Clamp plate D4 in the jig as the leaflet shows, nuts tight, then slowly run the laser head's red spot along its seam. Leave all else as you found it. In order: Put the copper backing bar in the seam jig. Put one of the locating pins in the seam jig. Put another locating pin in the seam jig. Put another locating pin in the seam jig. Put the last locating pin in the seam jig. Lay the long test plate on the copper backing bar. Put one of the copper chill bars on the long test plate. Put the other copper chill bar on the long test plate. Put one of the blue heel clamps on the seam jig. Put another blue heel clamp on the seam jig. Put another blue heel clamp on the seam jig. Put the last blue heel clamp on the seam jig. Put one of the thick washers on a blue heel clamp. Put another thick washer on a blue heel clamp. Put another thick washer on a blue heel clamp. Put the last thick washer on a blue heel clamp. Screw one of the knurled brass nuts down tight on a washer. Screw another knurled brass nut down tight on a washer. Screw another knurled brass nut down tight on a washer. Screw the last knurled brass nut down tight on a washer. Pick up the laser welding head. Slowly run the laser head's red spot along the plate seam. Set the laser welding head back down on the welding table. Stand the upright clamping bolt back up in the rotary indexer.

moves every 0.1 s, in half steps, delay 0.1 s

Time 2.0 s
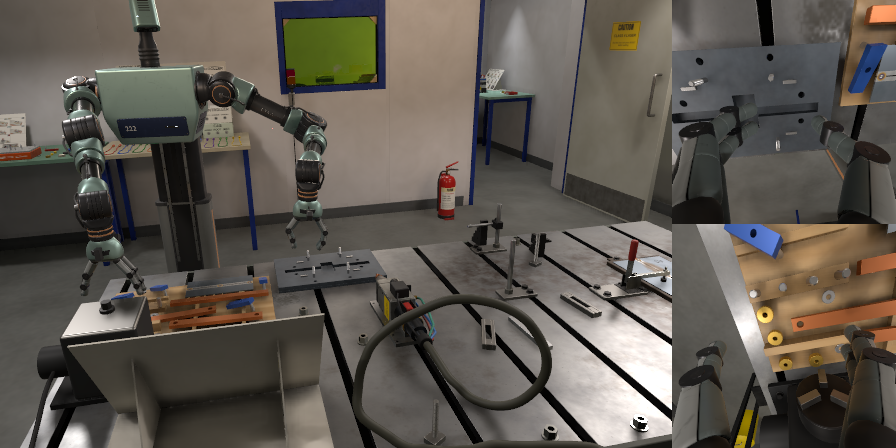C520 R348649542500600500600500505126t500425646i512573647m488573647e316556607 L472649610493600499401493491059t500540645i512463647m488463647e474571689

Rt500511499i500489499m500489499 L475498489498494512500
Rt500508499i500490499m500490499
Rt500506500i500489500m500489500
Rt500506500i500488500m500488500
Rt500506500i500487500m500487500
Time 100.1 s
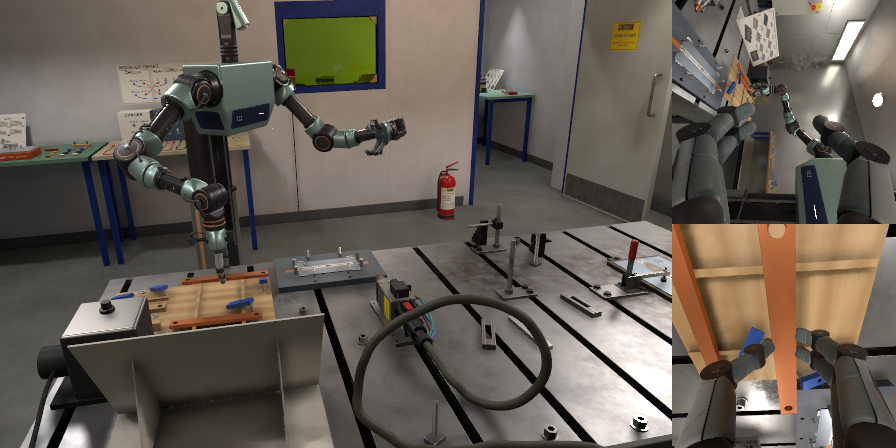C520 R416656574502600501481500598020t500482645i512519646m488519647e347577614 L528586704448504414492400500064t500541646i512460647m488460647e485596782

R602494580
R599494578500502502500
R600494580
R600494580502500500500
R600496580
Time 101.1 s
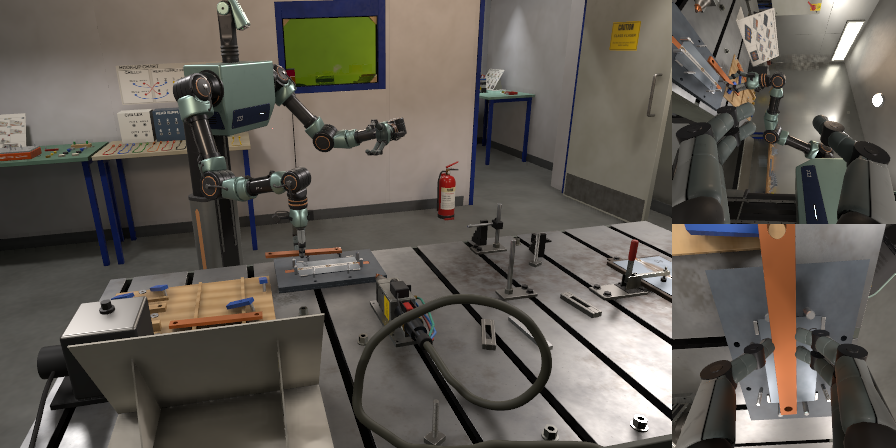C520 R467656614500600501482499598020t500482645i512519646m488519647e398609651 L528586704448504414492400500064t500541646i512460647m488460647e485596782

R571516558
R543530538
R520524519t500524489m500480491
hold
hold
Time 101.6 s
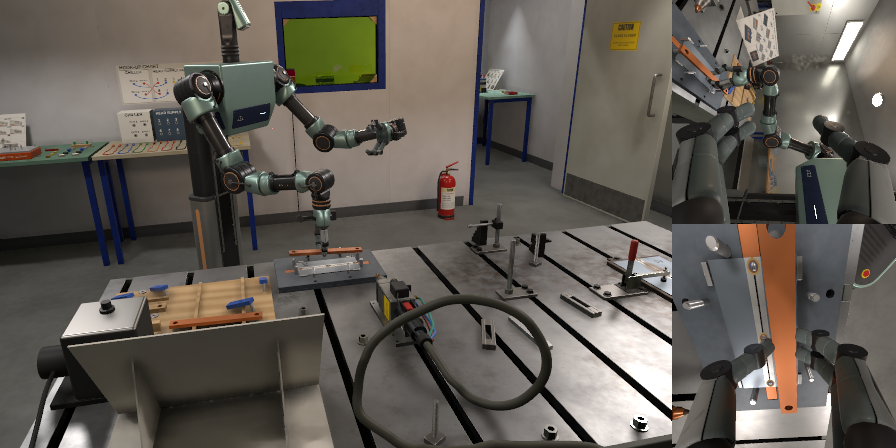C520 R484661627499600501481499598020t500482645i512518646m488519647e413606662 L529586704448504414492400500064t500541646i512460647m488460647e485596782

hold
hold
hold
R498496500
R496496497
hold
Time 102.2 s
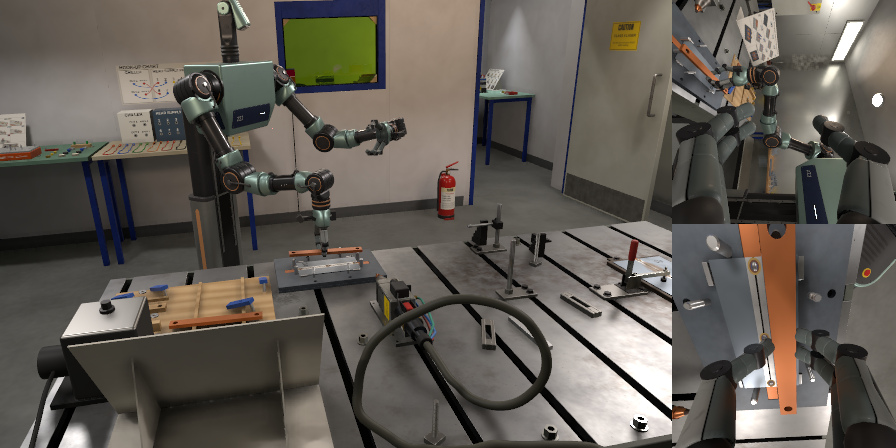C520 R484661627500600501481499598020t500482645i512518646m488519647e413606662 L529586704448504414492400500064t500541646i512460647m488460647e485596782

hold
hold
R498498500503500496500
R496500499503500490500
R496502499
R496504501
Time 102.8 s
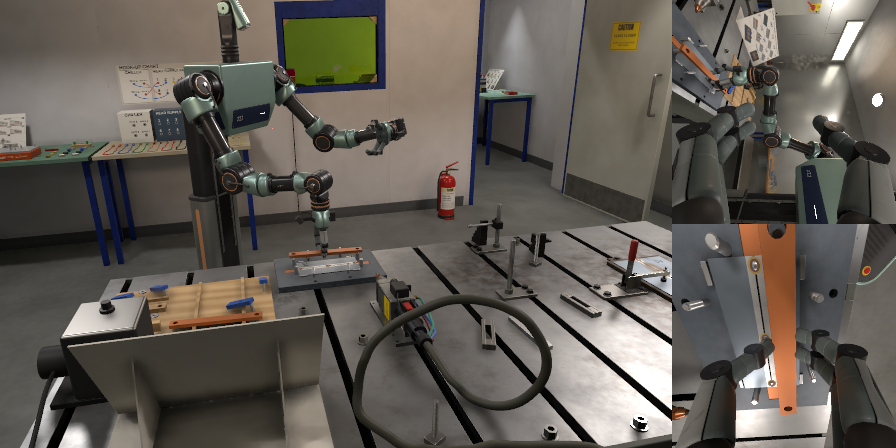C520 R484662626502600503481498598020t500482645i512518646m488519647e411607661 L529586704448504414492400500064t500541646i512460647m488460647e485596782

R498504502
R498506502
R500508502
R498514502
R496518501
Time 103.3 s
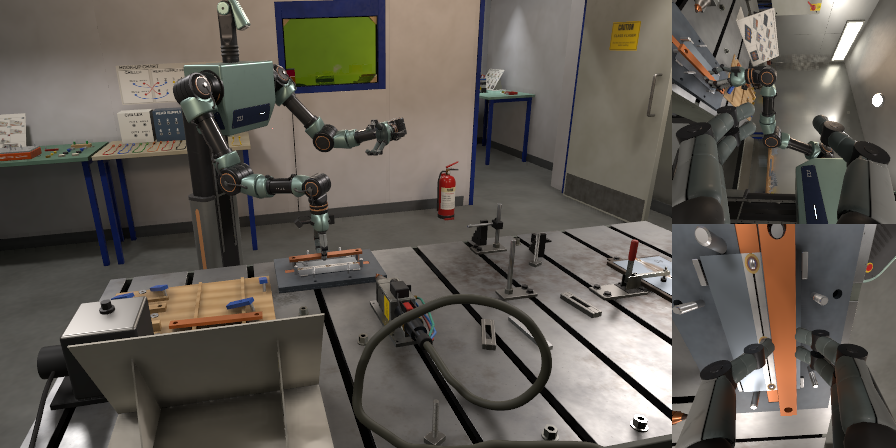C520 R484665626504600503481498598020t500482645i512518646m488519647e410607661 L529586704448504414492400500064t500541646i512460647m488460647e485596782

R496516499
R498508500
hold
hold
hold
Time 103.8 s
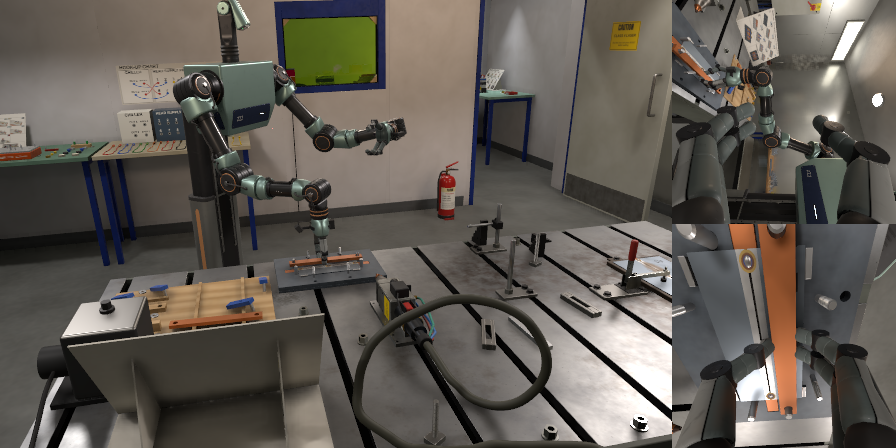C520 R484669626504600503481498598020t500482645i512518646m488519647e410607661 L528586704448504414492400500064t500541646i512460647m488460647e485596782

R498500502t500513496i500490497m500490497
Rt500499500i500499500m500499500
Rt500498500i500501500m500501500
R498494500t500497500i500502500m500502500
R498472500t500497500i500504500m500504500
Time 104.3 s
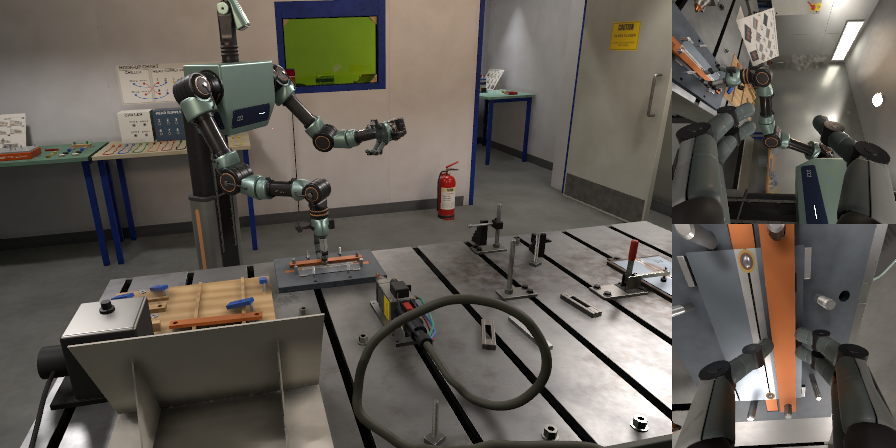C520 R484668627504600503481498598024t500479646i512520647m488520647e410607661 L528586704448504414492400500064t500541646i512460647m488460647e485596782

R498446500t500493500i500508500m500508500
R496428499i500507500m500506500
R496418499i500504500
R498416500
R500418502
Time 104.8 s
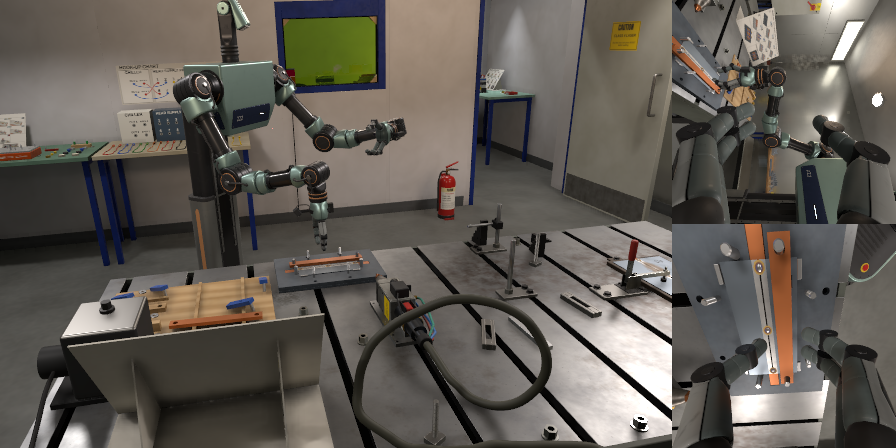C520 R484652626504600503481498598038t500472646i512527647m488527647e411607661 L528586704448504414492400500064t500541646i512460647m488460647e485596782

R500424500
R498432500
R498458500
R498484500
hold
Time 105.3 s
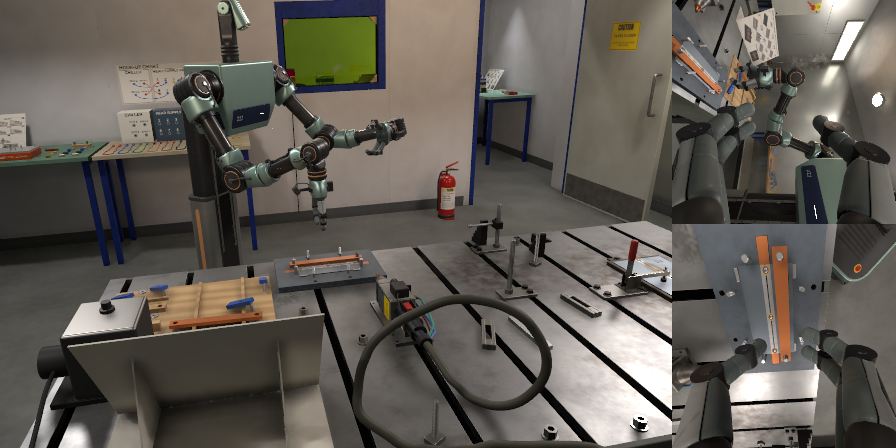C520 R484637627504600503481498598038t500472646i512527647m488527647e415605659 L528586704448504414492400500064t500541646i512460647m488460647e485596782

hold
R498498500
hold
R498508502e502508498 L498508500e503508496
R496524501e502524498 L498522500e503524496
R496540499e502538498 L496538499e503538496
R498548500e500542498 L498548500e501542496
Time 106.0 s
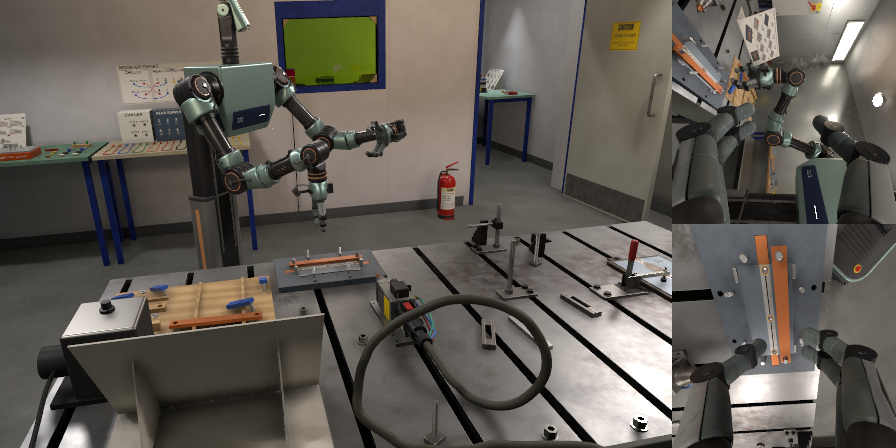C520 R484639627504600503481498598038t500472646i512527647m488527647e415607659 L528589704448504414492400500064t500541646i512460647m488460647e485599782

R498548500e500540498 L498548500e501542496
R498546502e502540498 L496544501e501540496
R498540500e502538498 L496540501e502540498
R498536502e504538497 L496536501e502540498
R498524500e507536495 L498524500e504536499
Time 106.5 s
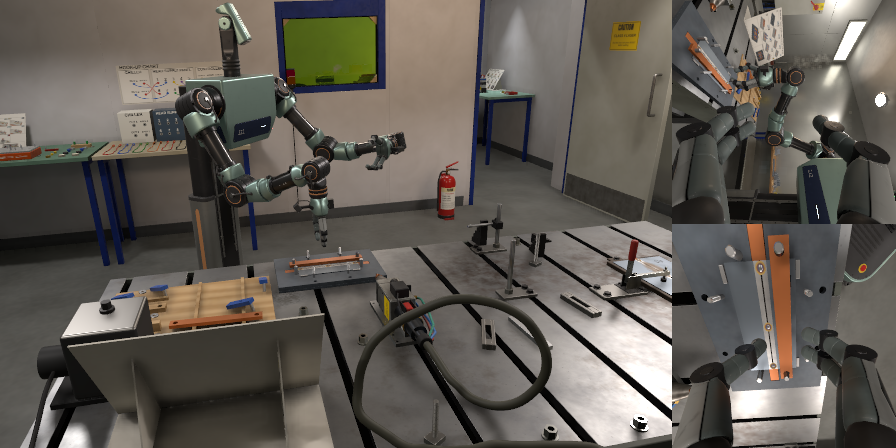C520 R484652627504600503481498598038t500472646i512527647m488527647e414618659 L528601704448504414492400500064t500541646i512460647m488460647e484610782

Re506520497 L498510500e504520497
hold
hold
hold
hold
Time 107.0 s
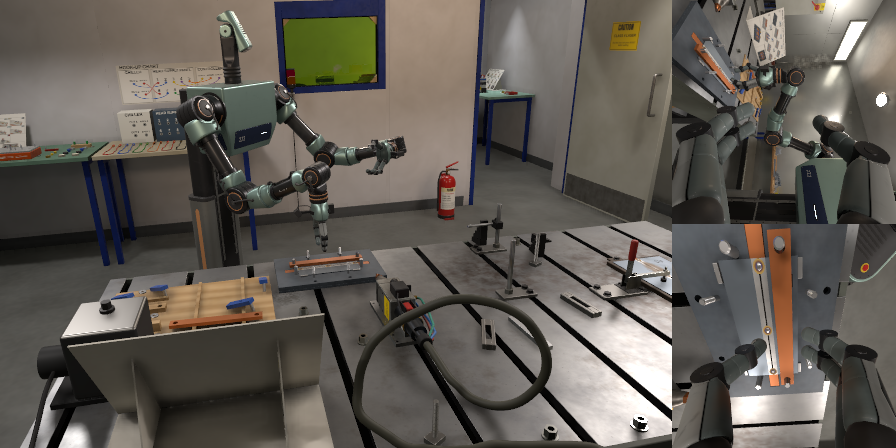C520 R484655626504600503481498598038t500472646i512527647m488527647e415623659 L529605704448504414492400500064t500541646i512460647m488460647e485615782

R485500460
R471500417
R460500388500500502500
R456498377
R454498377
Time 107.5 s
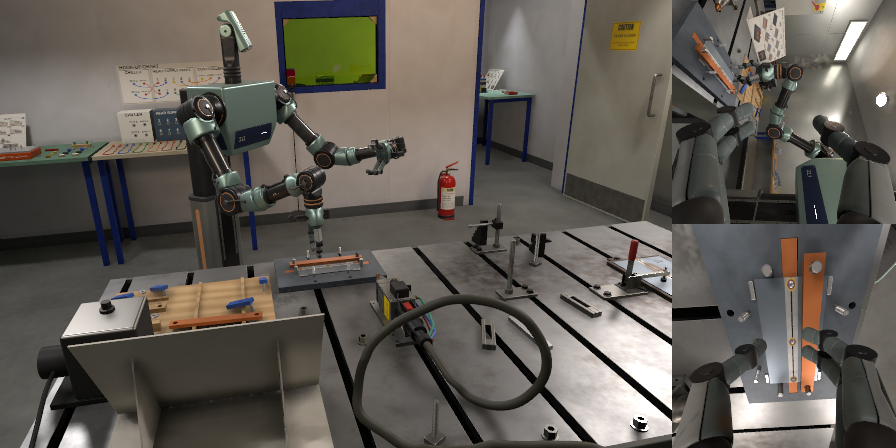C520 R479656612503600503481498598038t500472646i512527647m488527647e411621646 L528605704448504414492400500064t500541646i512460647m488460647e485615782

R452498377498502500500
R443498382
R436498387
R424498391498502502500
R415498398
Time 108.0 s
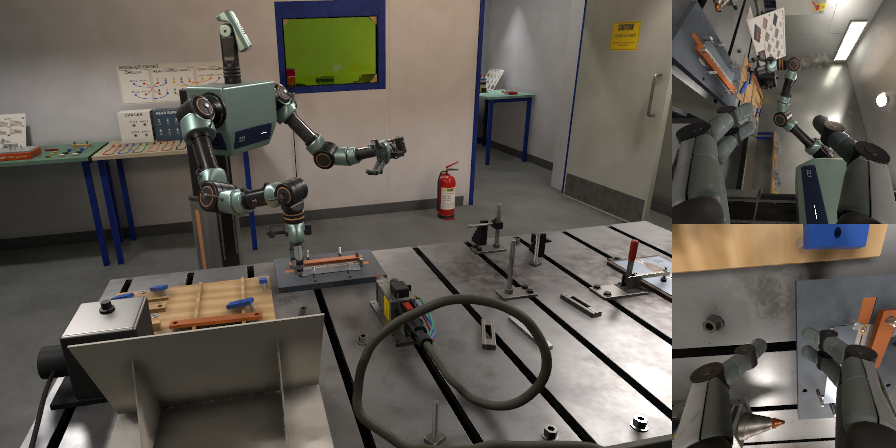C520 R466656579502600502482498598038t500472646i512527647m488527647e401612624 L528605704448504414492400500064t500541646i512460647m488460647e485615782

R407498409
R396498414
R393498425498502502500
R388498431
R390498435
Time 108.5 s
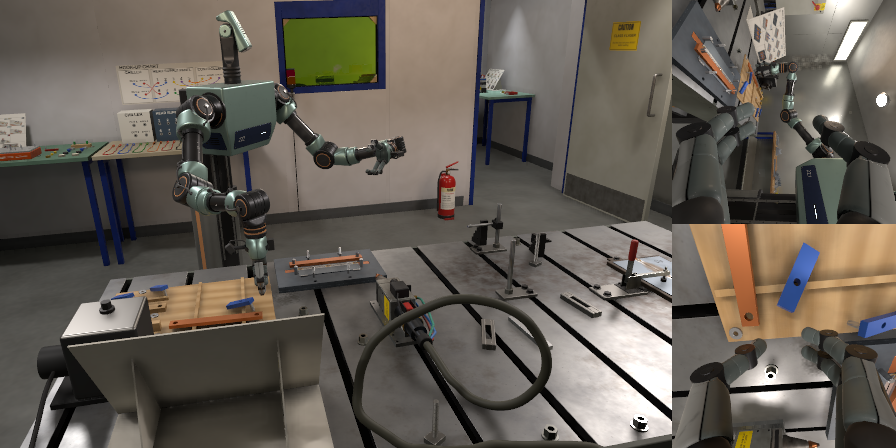C520 R441656554501600502483499599038t500472646i512527647m488527647e385603611 L528605704448504414492400500064t500541646i512460647m488460647e485615782

R393500437
R416516451498502502500
R438528466
R470522484
hold
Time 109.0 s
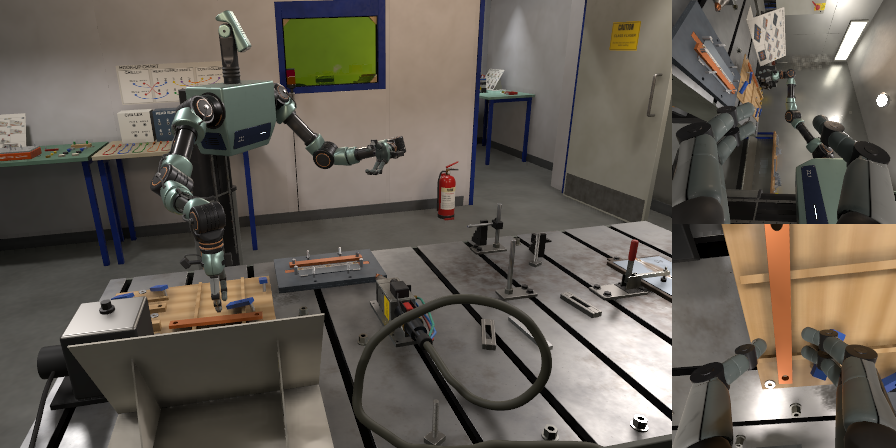C520 R417660539500600501485499599038t500472646i512527647m488527647e375596606 L528605704448504414492400500064t500541646i512460647m488460647e485615782

hold
hold
hold
hold
R499498504
hold
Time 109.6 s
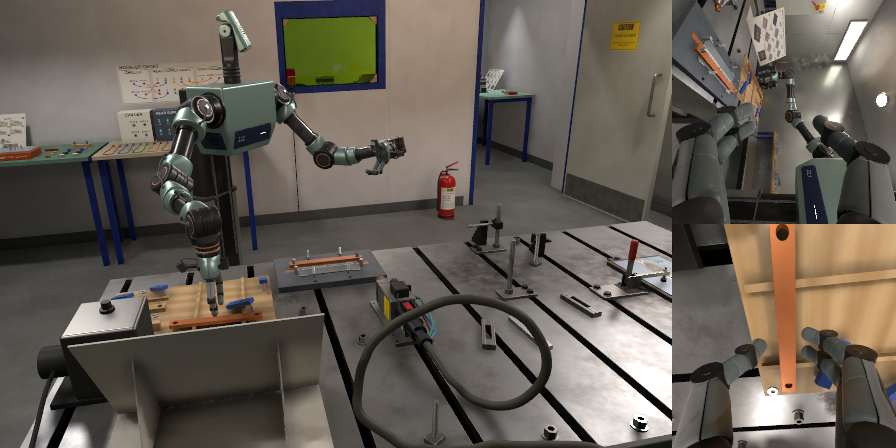C520 R415661538500600500485500599038t500472646i512527647m488527647e375595606 L528605704448504414492400500064t500541646i512460647m488460647e485615782

R499496506
hold
hold
hold
R496518503
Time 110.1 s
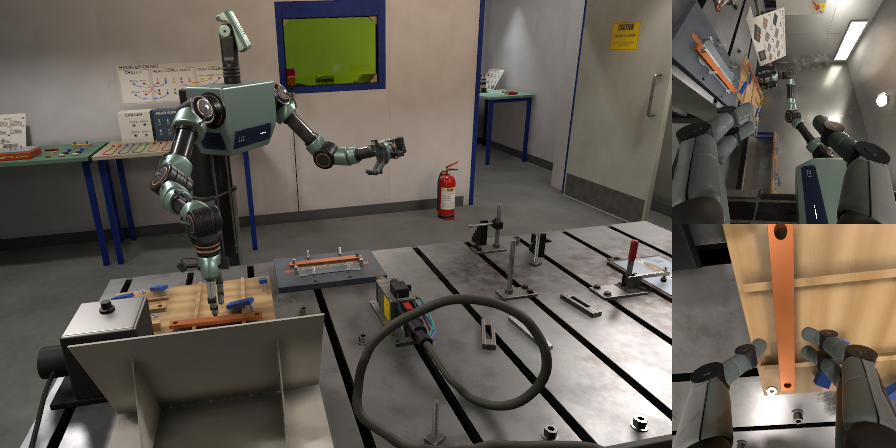C520 R416661539500600500484500599038t500472646i512527647m488527647e374596606 L528605704448504414492400500064t500541646i512460647m488460647e485615782

R493538505
R493548505
R497542504
R500522502498500500500
hold
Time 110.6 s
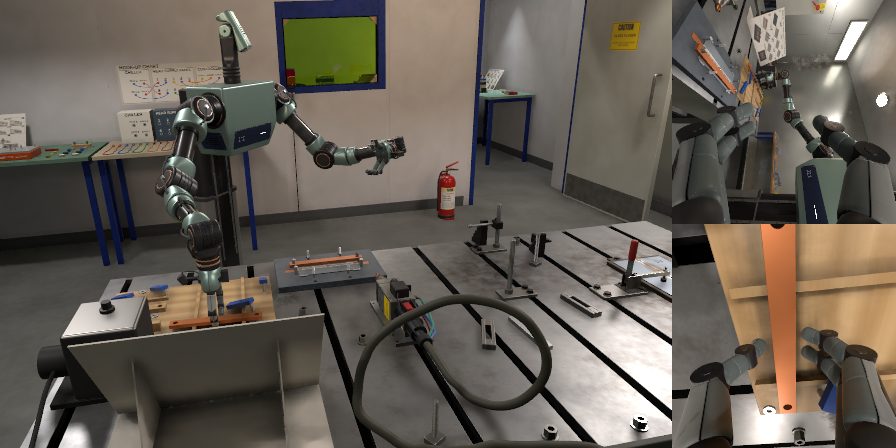C520 R415670539500600501485499599038t500472646i512527647m488527647e377598608 L528605704448504414492400500064t500541646i512460647m488460647e485615782

hold
hold
hold
Rt500505500i500495500m500494500
Ri500494500
Rt500505500m500494500
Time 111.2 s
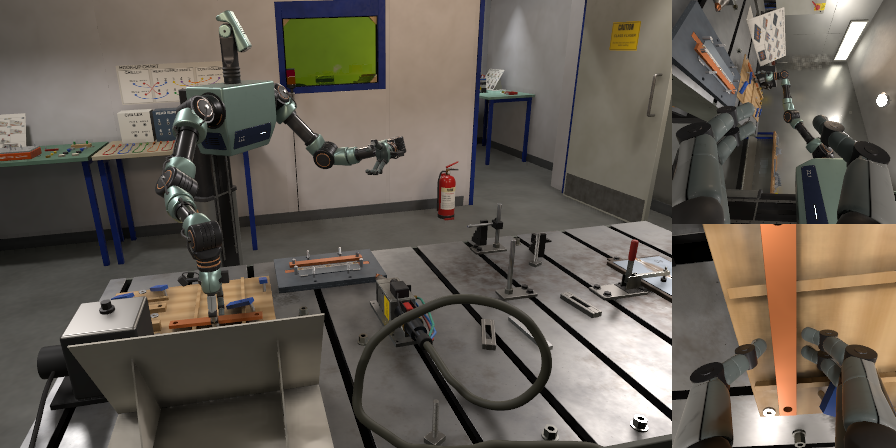C520 R415671539500600500485500599037t500472646i512527647m488527647e377598608 L528605704448504414492400500064t500541646i512460647m488460647e485615782

Rt500505500i500494500m500494500
Rt500505500i500494500m500494500
Rt500505500i500494500m500493500
Rt500501500i500498499m500497499
Rt500509497i500492497m500491497
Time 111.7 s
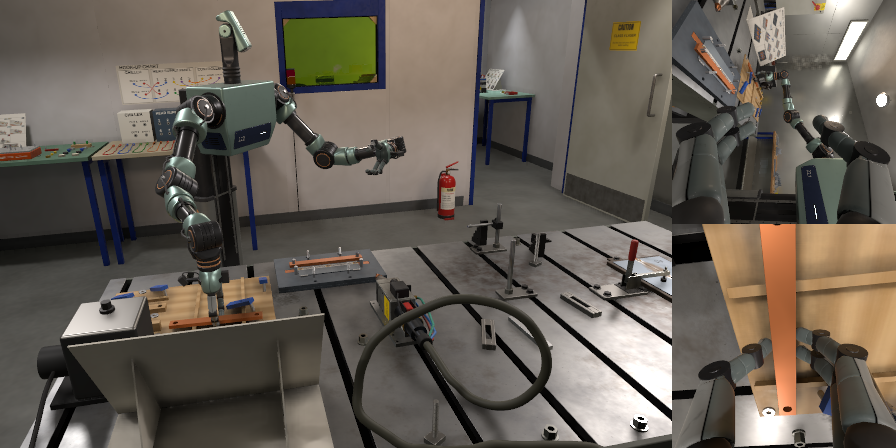C520 R415671539500600500485500599023t500479646i512519648m488519648e377598608 L528605704448504414492400500064t500541646i512460647m488460647e485615782

Rt500519492i500485494m500485493
Rt500525488i500480492m500479491
hold
Ri500480492
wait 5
R498494502
hold
hold
R500466502
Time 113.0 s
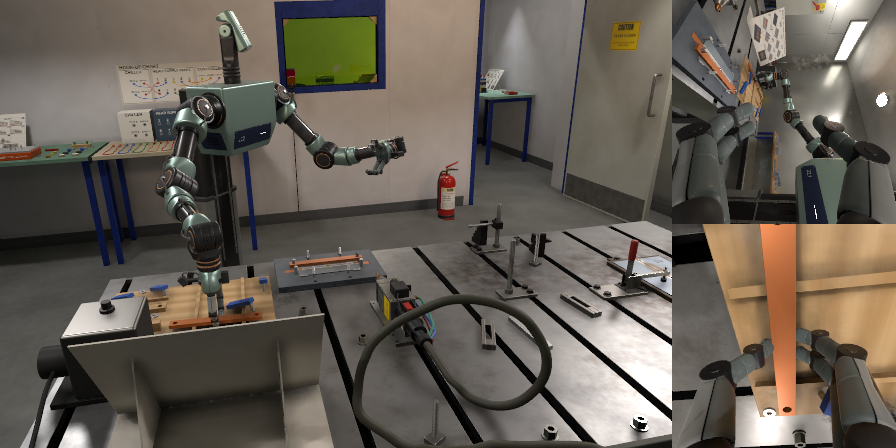C520 R415671539500600500485500599020t500481645i512518647m488518647e377598608 L528605704448504414492400500064t500541646i512460647m488460647e485615782

R501436504
R517420520
R537424543
R560448566502498500500
R578478583
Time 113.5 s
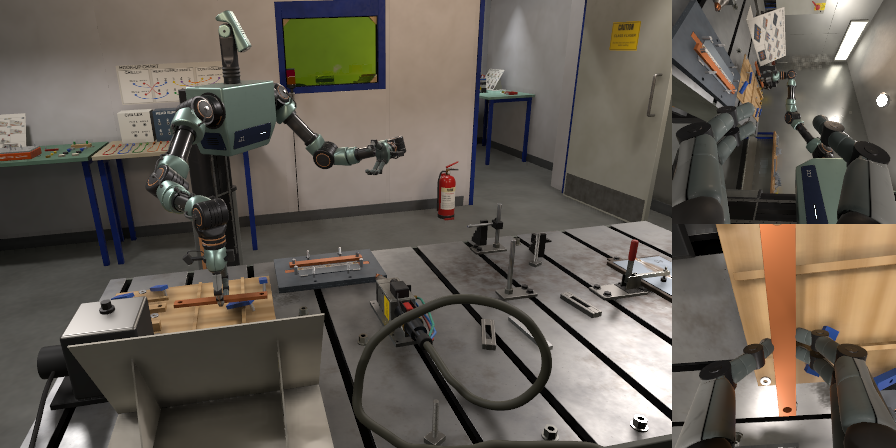C520 R420656544500600500484500599020t500481645i512518647m488518647e371596607 L528605704448504414492400500064t500541646i512460647m488460647e485615782

R589494590
R591494591500498500500
R589494592
R587494592502498500500
R587494592
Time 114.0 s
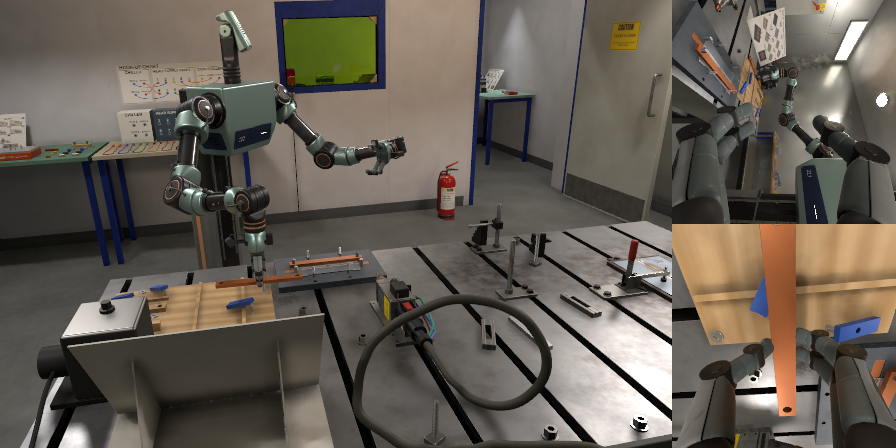C520 R443656568499600500483499599020t500481645i512518647m488518647e379607615 L528605704448504414492400500064t500541646i512460647m488460647e485615782

R591494593
R589494592502498498500
R587494590
R587494590
R589494592500498500500
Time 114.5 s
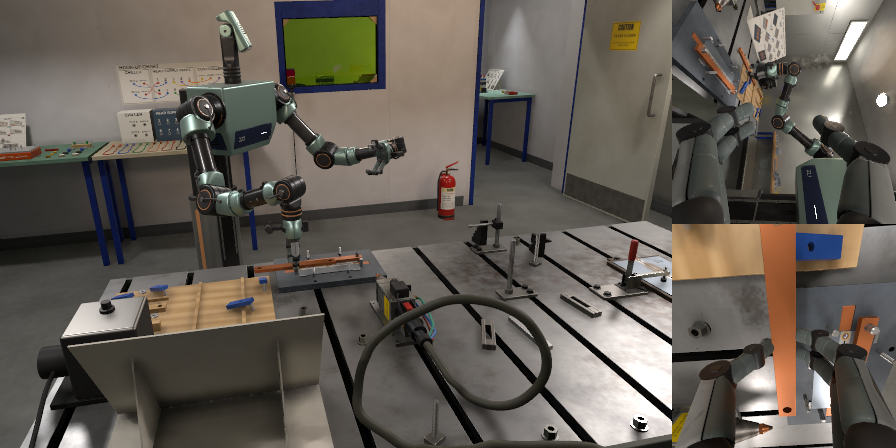C520 R467656591500600502482498598020t500481645i512518647m488518647e399616629 L528605704448504414492400500064t500541646i512460647m488460647e485615782

R587494592502498500500
R581498587
R560516564
R539532541500498498500
R514526518
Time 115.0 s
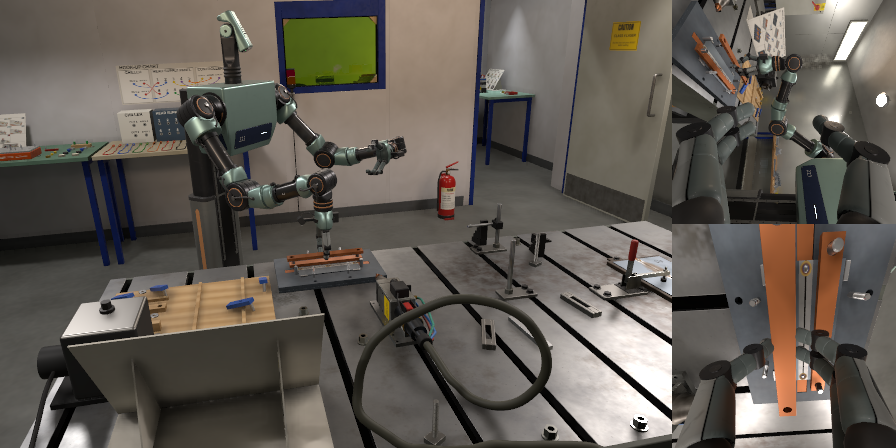C520 R487658612499600503481497598020t500481645i512518647m488518647e418617647 L529605704448504414492400500064t500541646i512460647m488460647e485615782

hold
hold
hold
R498494502
hold
R498496500
